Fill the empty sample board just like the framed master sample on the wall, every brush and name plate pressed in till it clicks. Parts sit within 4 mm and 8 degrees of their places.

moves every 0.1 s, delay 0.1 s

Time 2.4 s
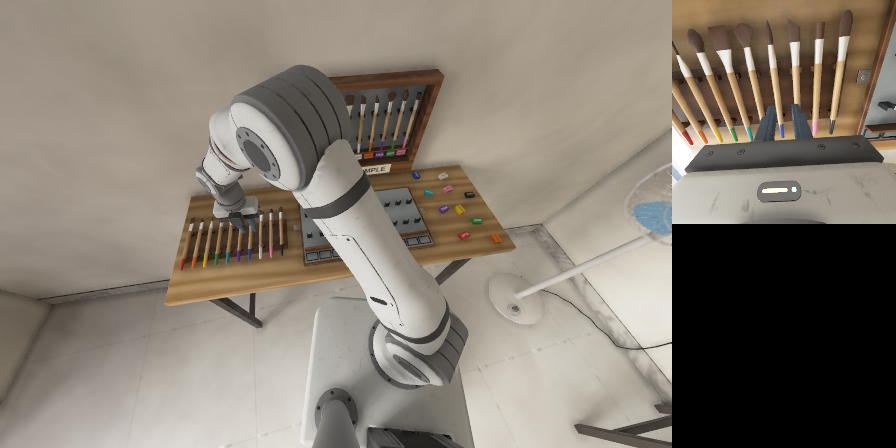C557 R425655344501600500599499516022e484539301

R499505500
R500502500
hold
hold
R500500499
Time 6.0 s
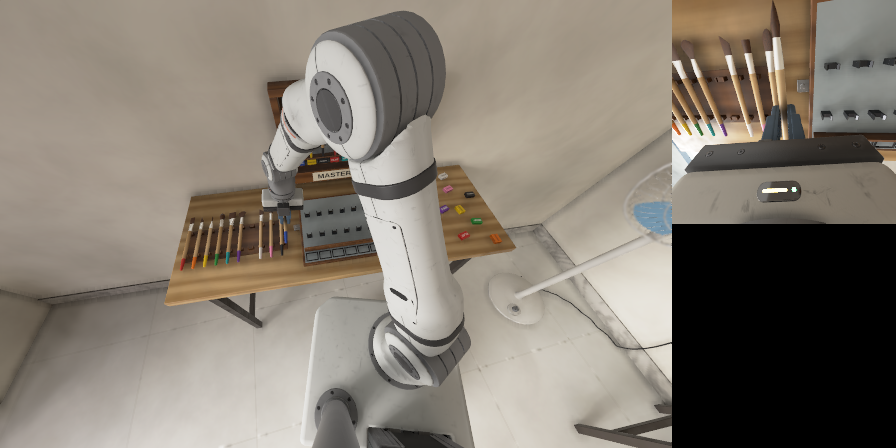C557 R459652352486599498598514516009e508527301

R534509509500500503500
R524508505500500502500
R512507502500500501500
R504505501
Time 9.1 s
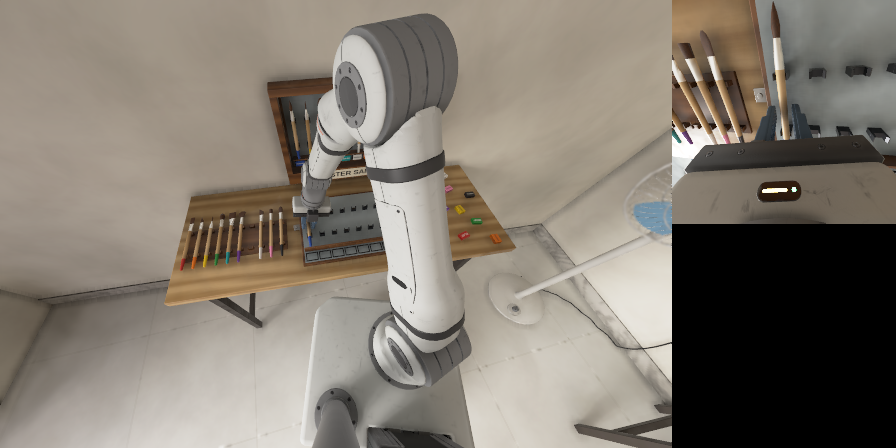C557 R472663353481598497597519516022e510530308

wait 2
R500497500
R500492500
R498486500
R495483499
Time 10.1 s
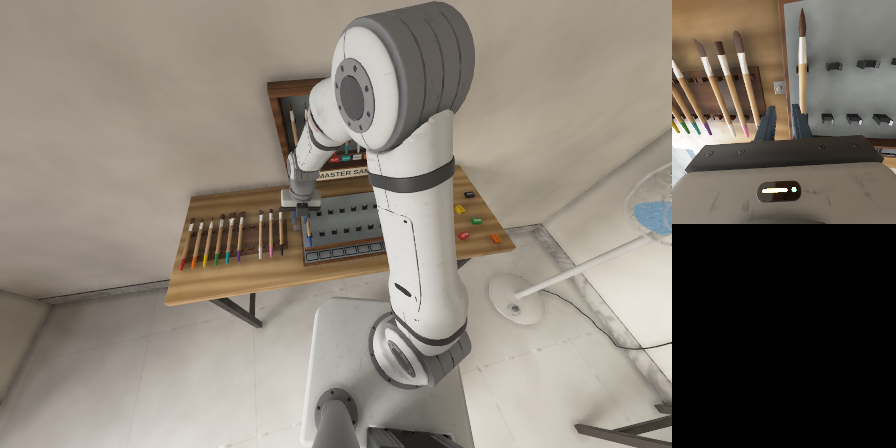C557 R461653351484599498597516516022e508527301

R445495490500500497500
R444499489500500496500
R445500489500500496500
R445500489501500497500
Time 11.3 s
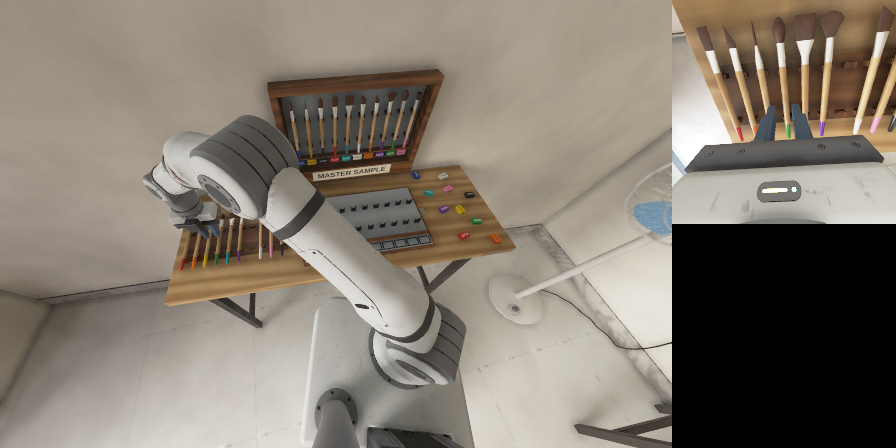C557 R395656338499600500599501515022e467553299

R486509497
R494506499
hold
R500501500
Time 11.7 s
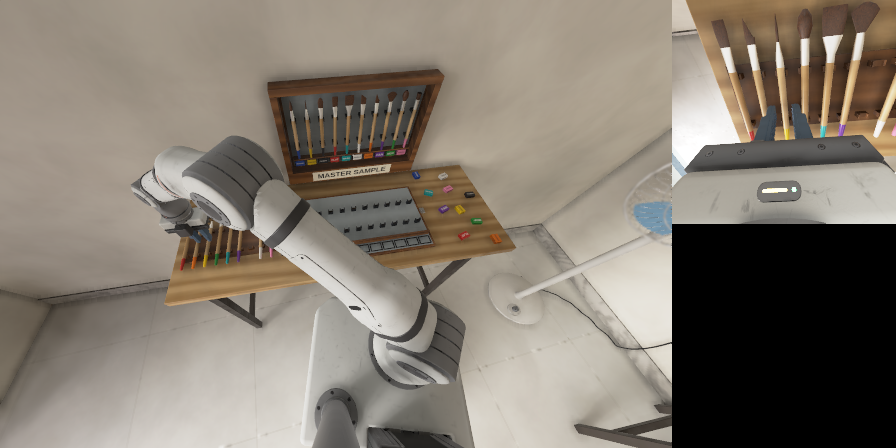C557 R391659337500600500599500515022e464557300

hold
R500500500
R500500500
R500504499
R501509499
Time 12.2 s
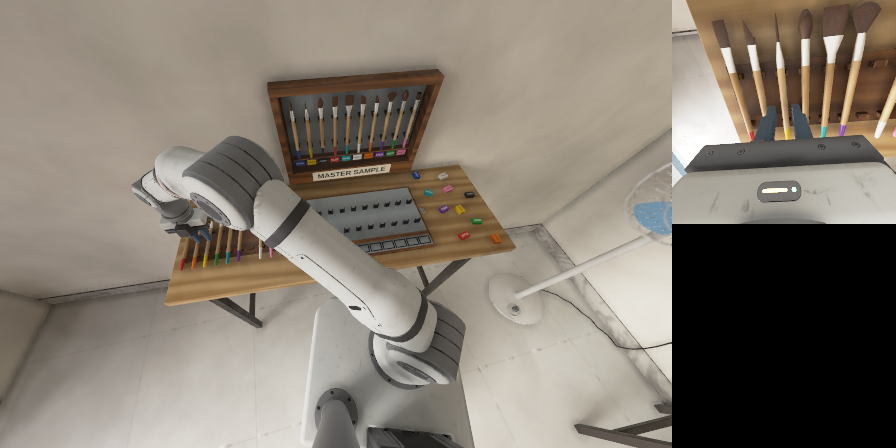C557 R390660337499600500599501515022e464557300

R501513499
R501515499
R500513499500499500500
R500509499
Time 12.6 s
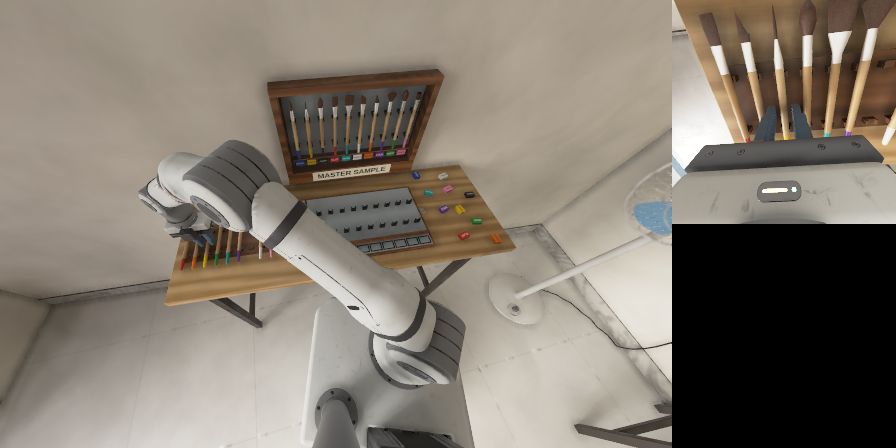C557 R391665337500600500599500516022e463559300

R500504500
hold
hold
R500500500500500500478
hold
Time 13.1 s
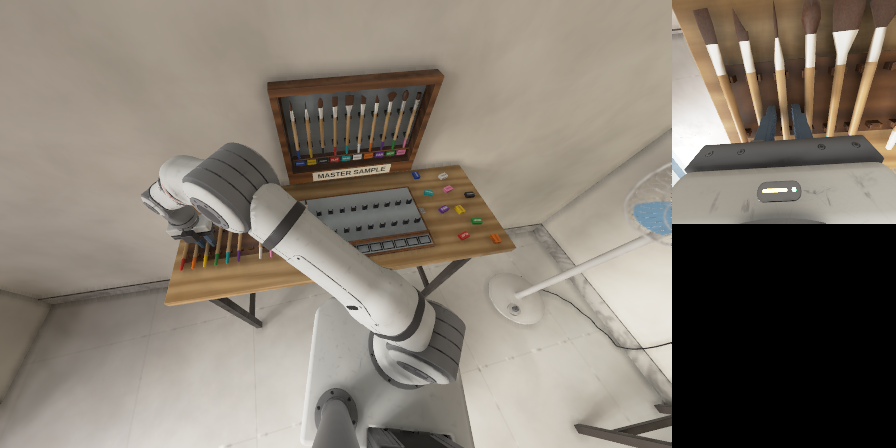C557 R391666337500600500599500516022e462560300

hold
hold
hold
hold
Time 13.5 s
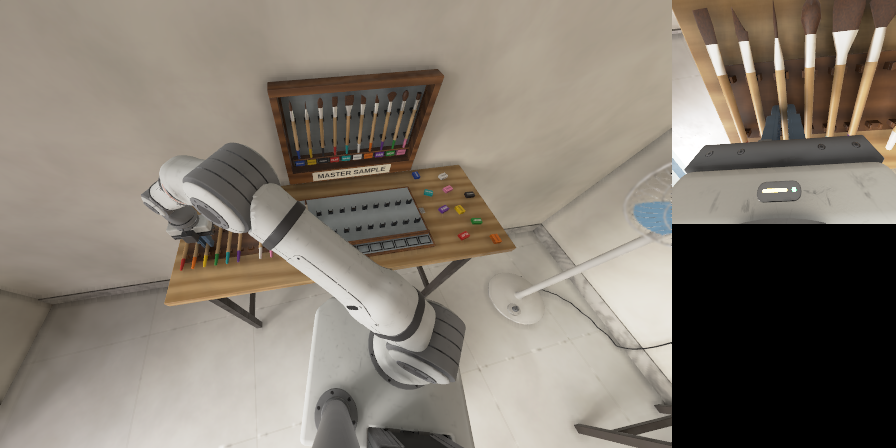C557 R391666337500600500599500516009e462560300

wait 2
R500495500
R500490500
R502483500
R505479501
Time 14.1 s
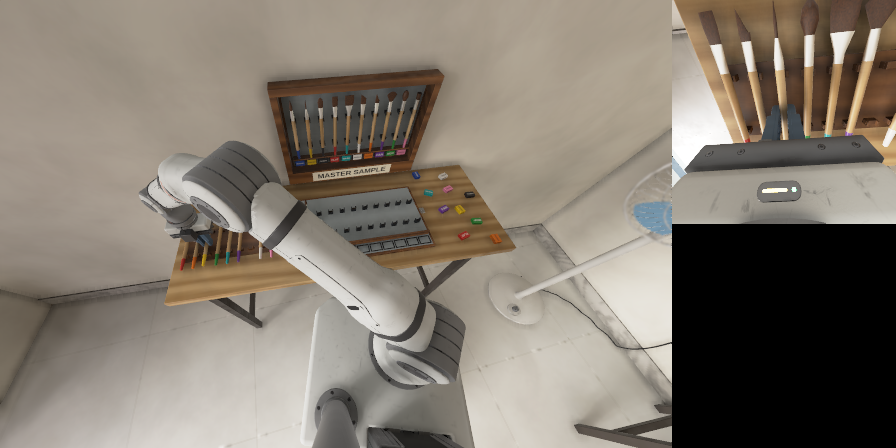C557 R391661337500600500599500516009e463558300

R515476503
R527477506500500501500
R540481509500500503500
R550486510499500503500
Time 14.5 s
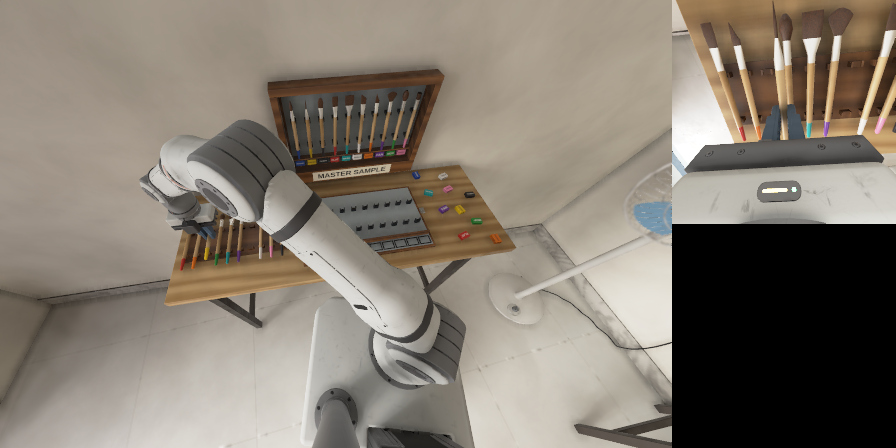C557 R401654339497600500599503516009e472547299

R554493511499500503500
R555497511499500503500
R555500511500500502500
R555499511500500502500
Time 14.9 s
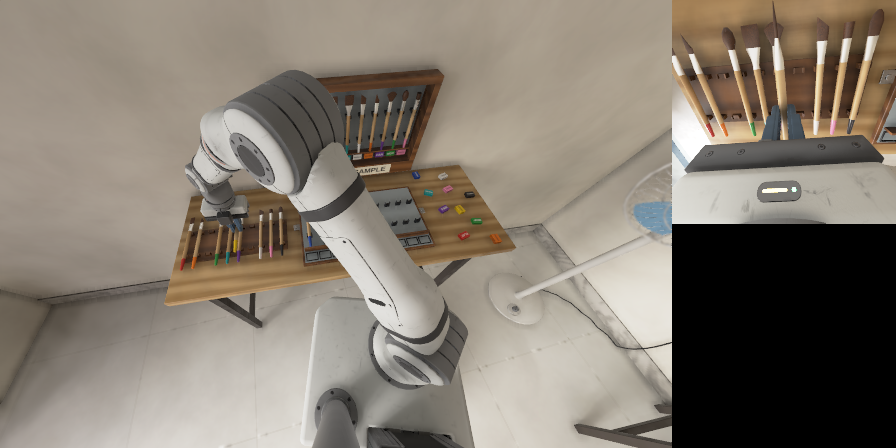C557 R427652344492600499598508516009e487536300

R554500511500500503500
R554500512499500503500
R555500512499500503500
R555499512500500503500
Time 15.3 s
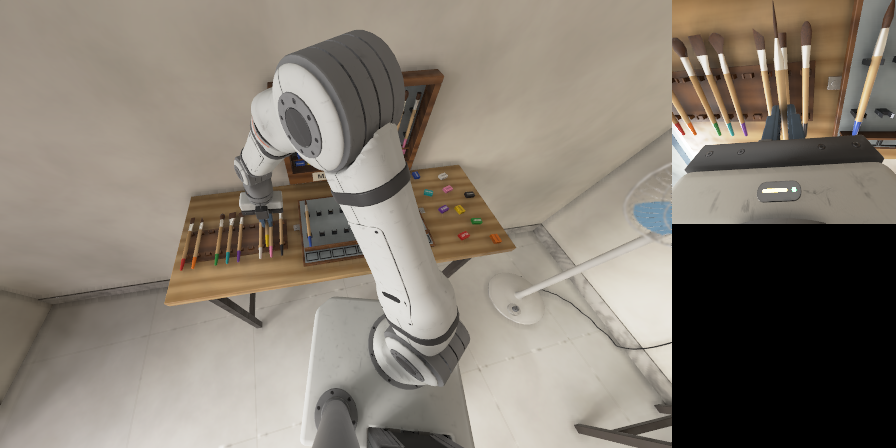C557 R450652349487599498598513516009e500530300

R555501511500500503500
R554503511500500502500
R553506511499500502500
R550508510499500502500
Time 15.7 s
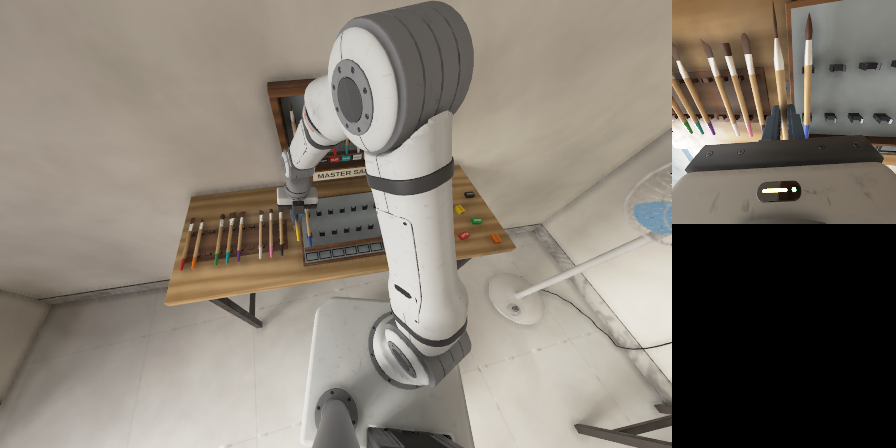C557 R469653353483599497597517517009e512526302

R540509508500501502500
R527509506500500501500
R514507503500500500500
R506505501
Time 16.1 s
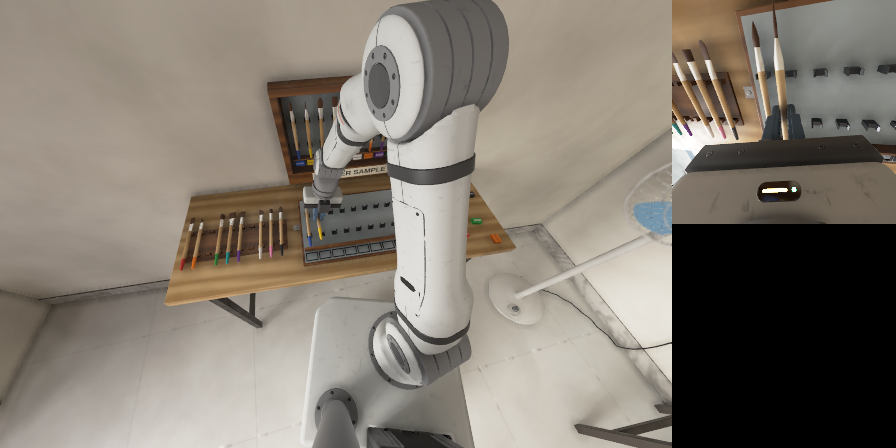C557 R482657356481598497597519516009e517526305

R501502500
hold
hold
R500505498
R500511497
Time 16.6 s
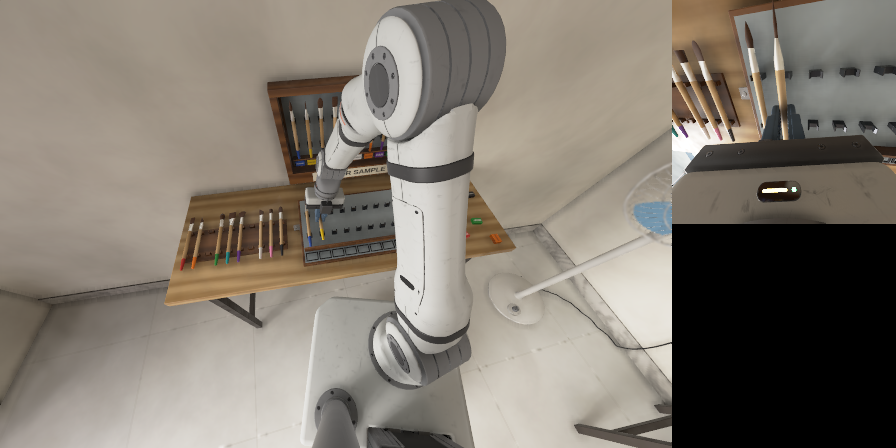C557 R482658356481598497597519516009e517527306

R500513497
R500512498
R500510498
R500508499
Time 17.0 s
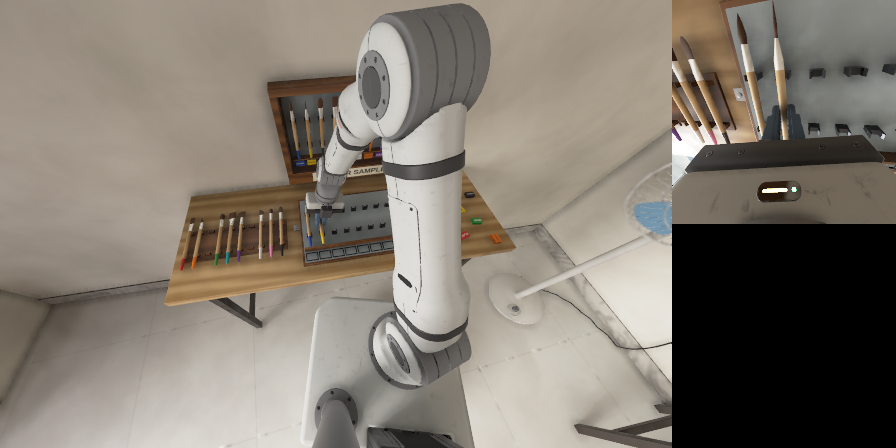C557 R482663355481598497597519516009e515529308

R500507500
R500507500
hold
hold
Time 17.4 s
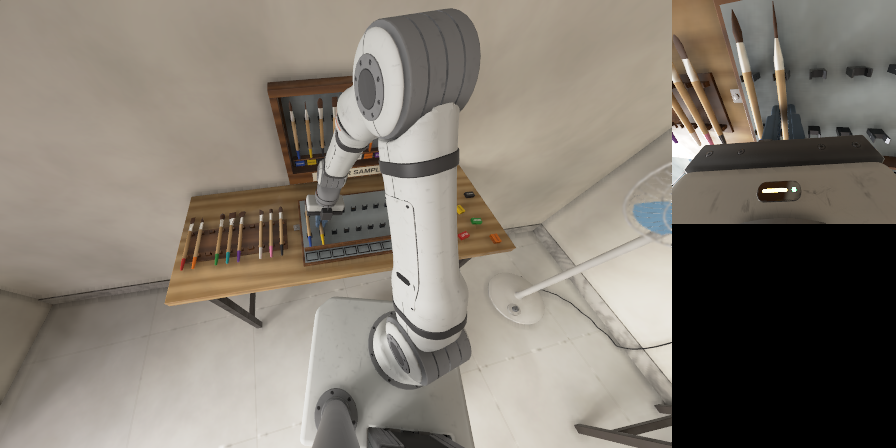C557 R482664355481598497597519516009e515529310

R500502500
R500498500
R500497500
hold
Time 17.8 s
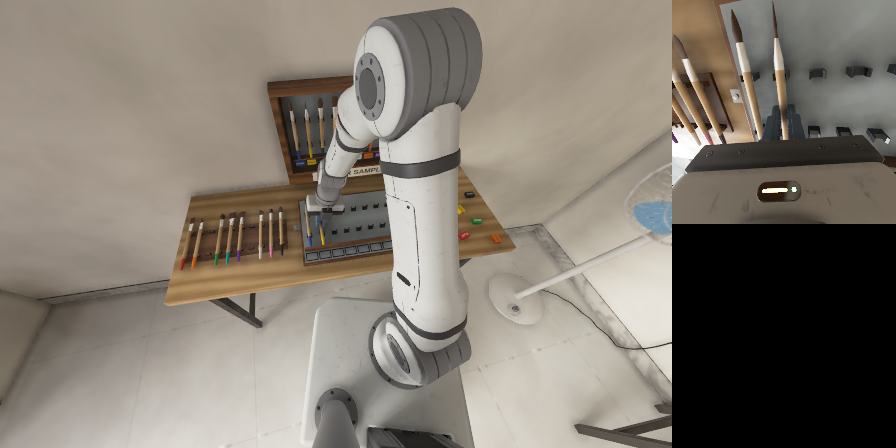C557 R482664355481598497597519516009e515529309

hold
R499498500
R500499500500500500513
R500500500
hold
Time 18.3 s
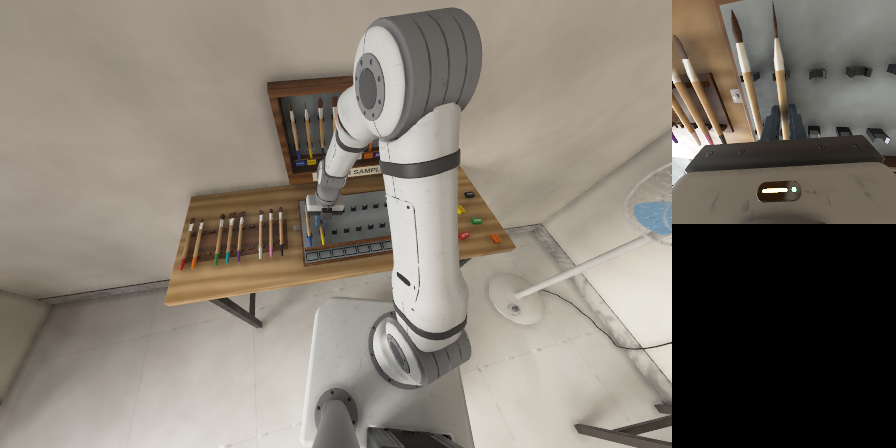C557 R482664355481598497597519516021e515529309

R500500500
hold
hold
R500496500
R500492500
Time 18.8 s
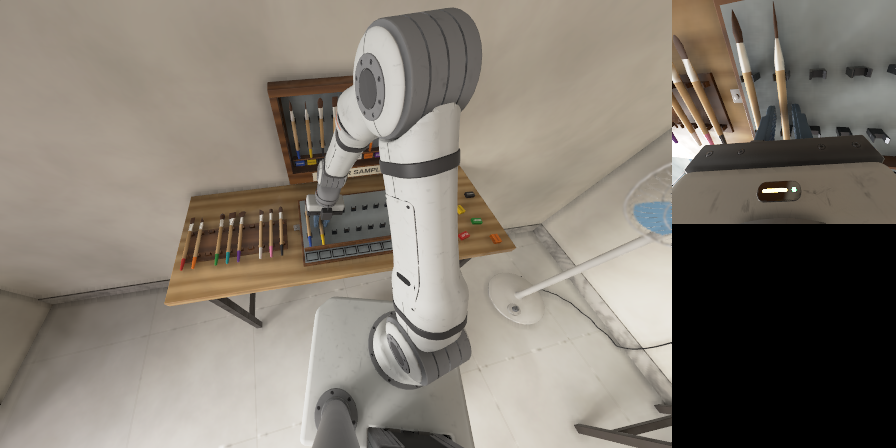C557 R482663355481598497597519516022e515529309

R498486499
R495483498
R486481496501500498500
R475482493501500496500
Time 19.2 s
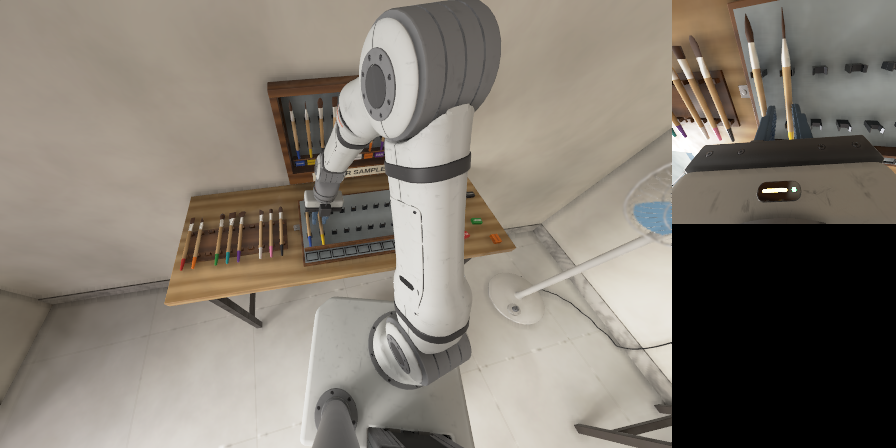C557 R479657354482598497597518516022e516526304

R462487490501500493500
R453494488501500492500
R450502488501500492500
R453508488501500492500
